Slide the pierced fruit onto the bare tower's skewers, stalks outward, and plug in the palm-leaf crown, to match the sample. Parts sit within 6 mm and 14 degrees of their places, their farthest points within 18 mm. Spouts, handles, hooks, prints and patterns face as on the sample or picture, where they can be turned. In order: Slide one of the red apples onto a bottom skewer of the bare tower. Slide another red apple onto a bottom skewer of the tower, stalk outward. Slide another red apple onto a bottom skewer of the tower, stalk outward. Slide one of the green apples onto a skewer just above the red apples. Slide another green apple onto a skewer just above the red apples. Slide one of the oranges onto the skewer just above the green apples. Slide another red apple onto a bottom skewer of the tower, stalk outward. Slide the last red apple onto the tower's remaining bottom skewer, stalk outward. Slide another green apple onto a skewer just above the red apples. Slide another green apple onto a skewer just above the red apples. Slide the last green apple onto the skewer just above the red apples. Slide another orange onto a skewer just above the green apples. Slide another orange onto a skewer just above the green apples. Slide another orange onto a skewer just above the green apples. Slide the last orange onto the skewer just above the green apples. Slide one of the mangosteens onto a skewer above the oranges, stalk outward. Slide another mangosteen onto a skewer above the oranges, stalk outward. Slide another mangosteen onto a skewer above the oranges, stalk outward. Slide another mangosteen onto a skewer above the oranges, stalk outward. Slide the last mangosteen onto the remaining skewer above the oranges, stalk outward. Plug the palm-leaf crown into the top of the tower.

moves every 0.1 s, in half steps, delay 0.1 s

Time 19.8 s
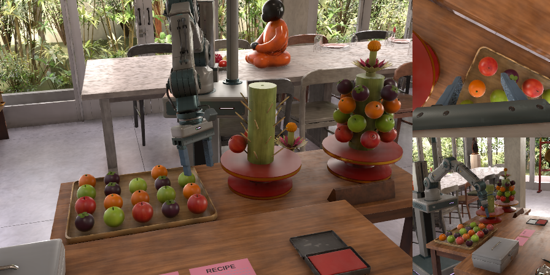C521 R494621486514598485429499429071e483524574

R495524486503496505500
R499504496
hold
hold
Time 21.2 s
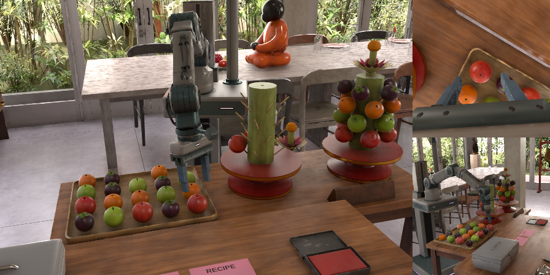C521 R492629482511599489432500427071e484535569

R502558501
R500548500
R500538500
R500520500
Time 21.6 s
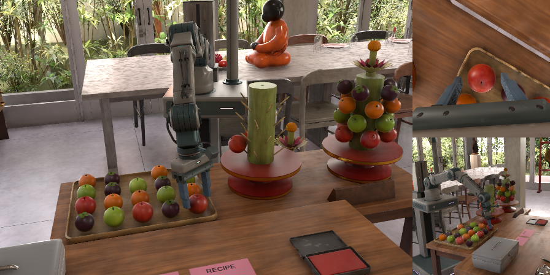C521 R492642482512599491432501427071e484543567

R500508500
hold
hold
hold
R500498500500500500477
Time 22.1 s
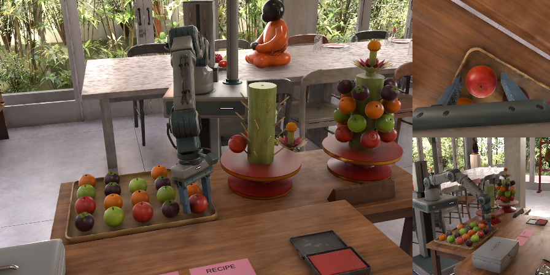C521 R492644482512599491432501427071e484545566

hold
hold
hold
R500488500
R500466500
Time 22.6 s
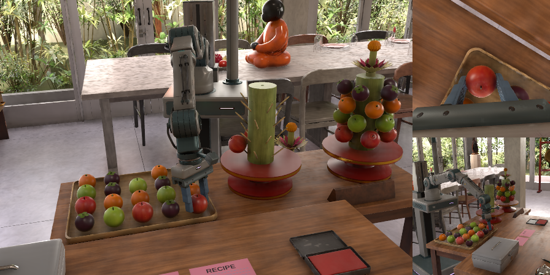C521 R492644482512599491432501427052e484545566

R513446499499498502500
R535438495498494506500
R563440490499488510500
R589446487500484515500
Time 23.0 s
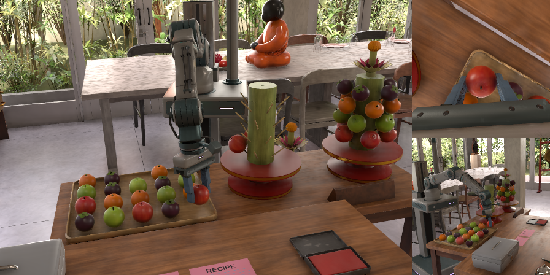C521 R495635482510599490433500426052e486539568

R601450488499482518500
R608456490499480520500
R607456496499480520500
R608456500499480518500
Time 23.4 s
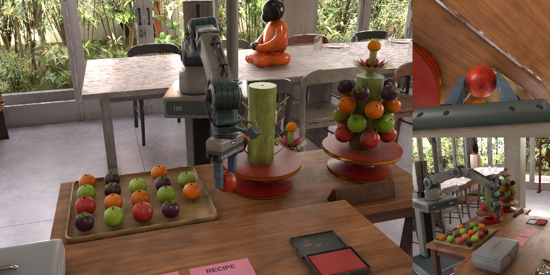C521 R514625480500600490444492418052e501539568

R606452508499480518500
R604450516500478516500
R600448527500476516500
R596446536500476516500
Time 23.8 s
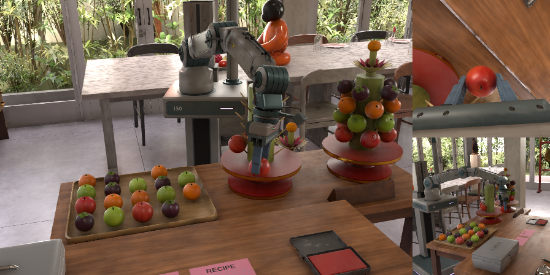C521 R536616481489599489458485411052e516543571

R591444547498478516500
R584444558496478514500
R576446572497478512500
R564450584497478512500
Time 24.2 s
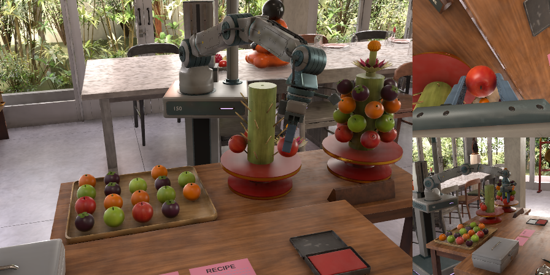C521 R554605490480597485475480405052e528535578

R554458593494480513500
R543470603492480514500
R528484609491482518500
R515500612490486522500
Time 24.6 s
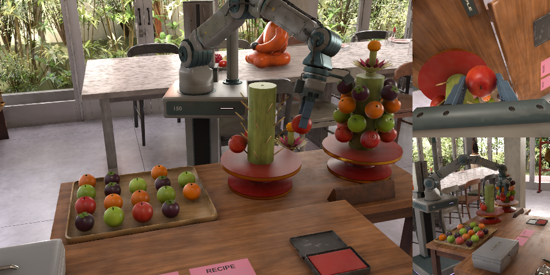C521 R566597509474594477491474404052e535516593

R500522608489490524500
R485542600488492528500
R473554576489492526500
R469554547491494525500
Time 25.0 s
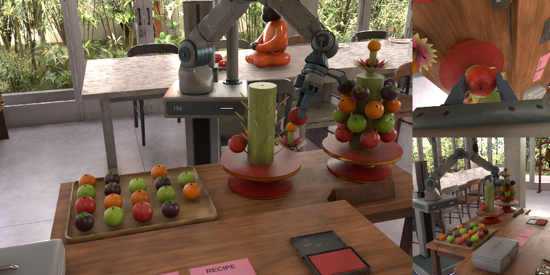C521 R567601530461586467505466406052e541505609

R471542521495496517500
R486522507
R496506501
hold
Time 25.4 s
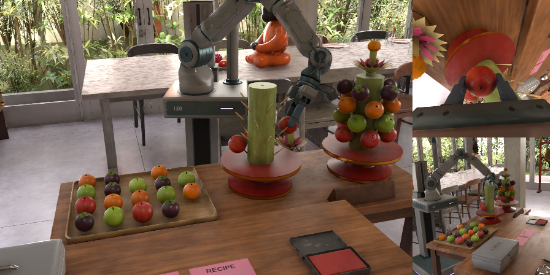C521 R562609537452579462512463408052e546506613

hold
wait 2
R493510496
R484522491
R476528487
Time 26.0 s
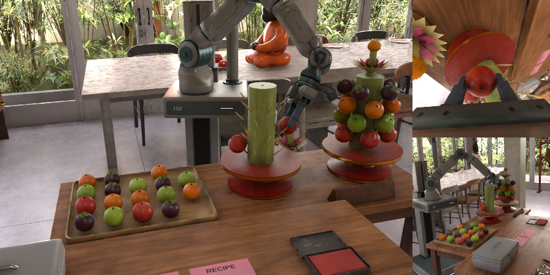C521 R561610537452579462512463408051e546507612

R475526485
R477526485e506514493
R473530484e506516491
R473532484e505516489
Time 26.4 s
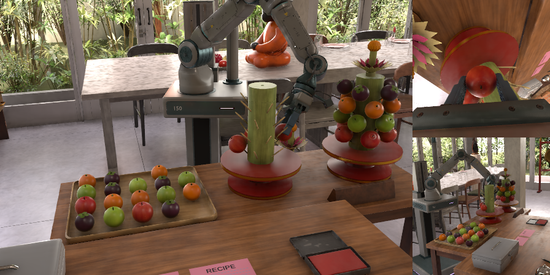C521 R558615534453579462512463408052e547509610

R475526487e500512485
Re499508489
R492506498500500500496
R498500499
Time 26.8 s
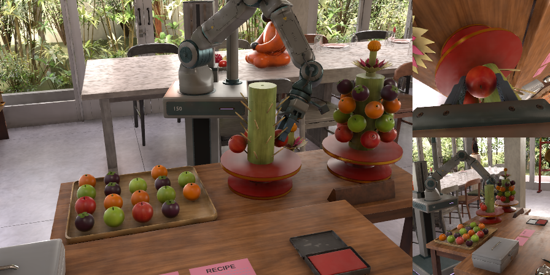C521 R554618532453579462512463408051e547511609

hold
R498500499
hold
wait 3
R498500499500500500518
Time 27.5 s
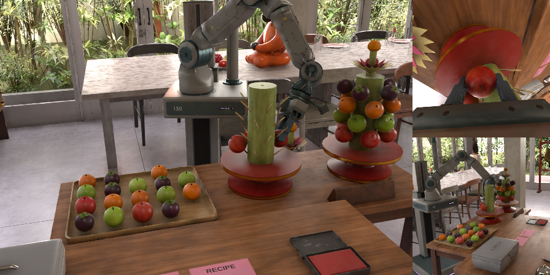C521 R554618532453579462512463408051e547510609

hold
hold
hold
R507492506
R521476514
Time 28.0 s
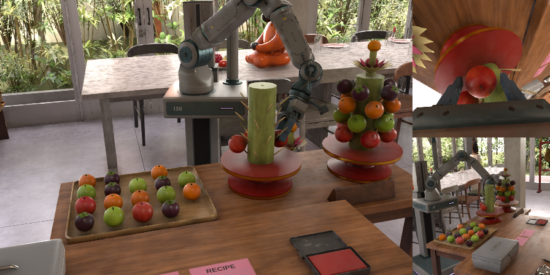C521 R554618532453579462512463408069e547510609

R530458529500502500500
R527444545501504498500
R506444564503508495500
R475448578505514489500
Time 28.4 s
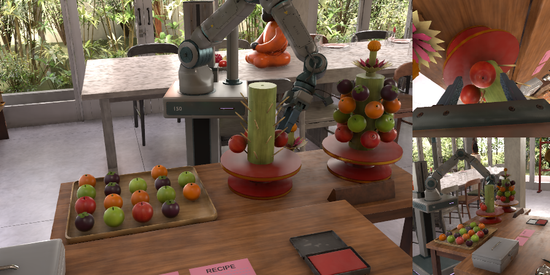C521 R559611537453580462511463408069e546506613

R443456582506518487500
R419466576507522483500
R405478559509524482500
R394488540509526482500
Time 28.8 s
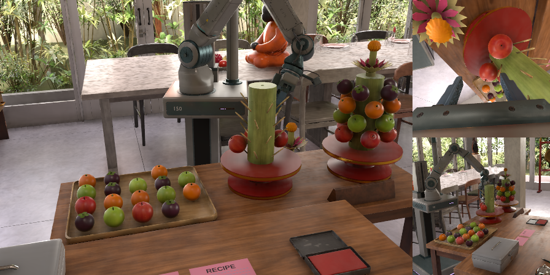C521 R550602553456585470498466406069e535492622

R389496520509526482500
R387504503509526482500
R390514485507526481500
R395522467507526481500
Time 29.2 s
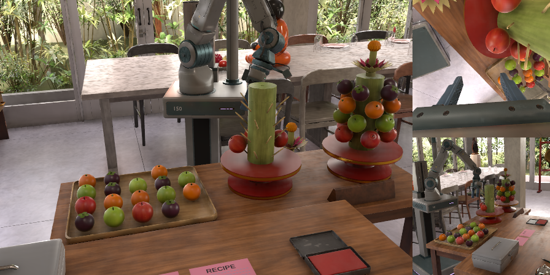C521 R528600558464591482477473406069e520485624

R402526455507524481500
R407532444507522483500
R416536436507522483500
R421542431506520485500
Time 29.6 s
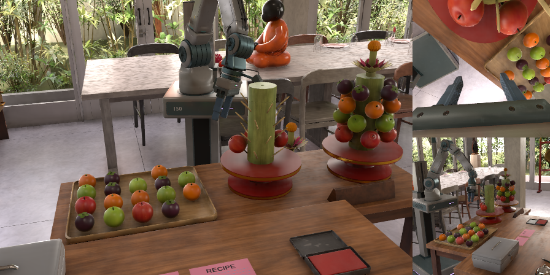C521 R508605549474596492458482411069e510486615

R427544424504520485500
R434548422504520485500
R440552422504518485500
R446558423504518486500
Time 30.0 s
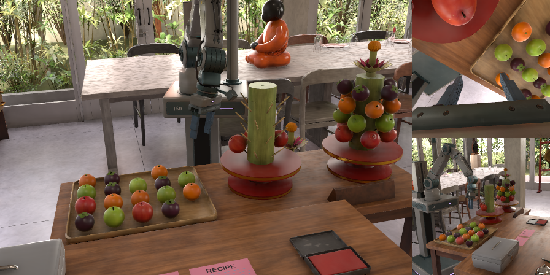C521 R493614534484599500444491418069e501495599

R456558432504516486500
R468558448503514488500
R482544466502510492500
R493522486
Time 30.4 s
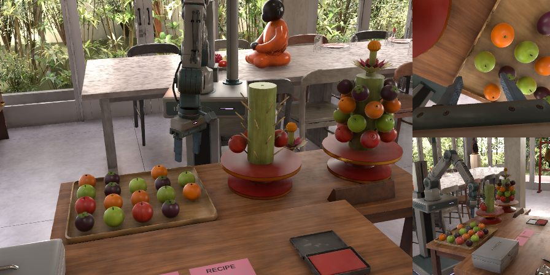C521 R484626520494600505434499424069e492509584

R501504496499502498500
hold
hold
R500526500
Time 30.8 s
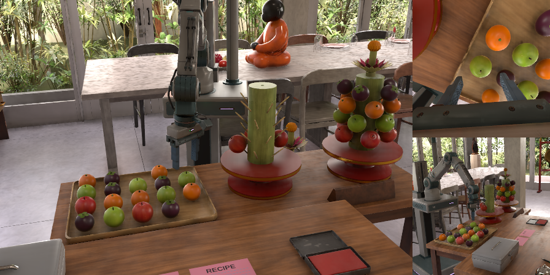C521 R483629519496600505432501426069e491511582

R502550501
R502564501
R502558501
R500548500
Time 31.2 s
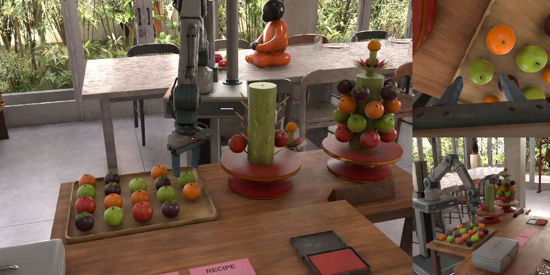C521 R484637518496600505432501426069e491516579

R500536500
R500520500
hold
hold
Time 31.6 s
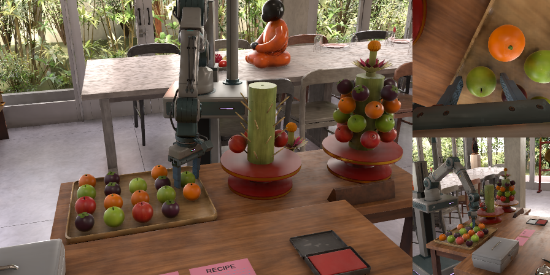C521 R484645519496600505432501426069e491521576

hold
hold
R500500500499500502478
hold
hold
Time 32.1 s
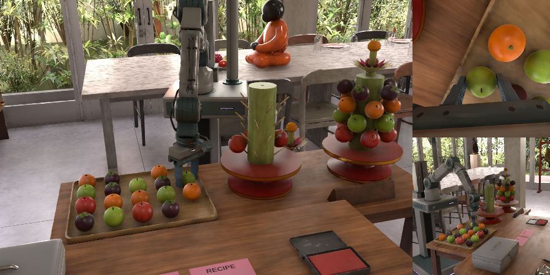C521 R484645519495600504432500426051e491521576

hold
R500498500
R500480500
R501458502498500499500e508472517
R509440511494506500500
